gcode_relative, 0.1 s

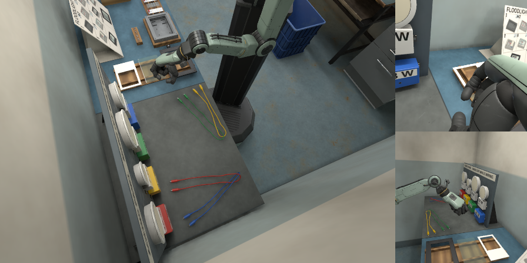R 312 -380 156, 34 -7 -94, -20 -98 0, 12, tips 22 34 129, 23 78 130, 8 52 90, -13 48 79. Base. Camera 851 -147 946, -38 -2 -92, -22 97 7

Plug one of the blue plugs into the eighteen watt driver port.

G91 G1 X0.4 Y0.1 Z0.0 A0.0 B0.0 C0.0 S12.7
M100 (base) 2.3 0.0 2.4
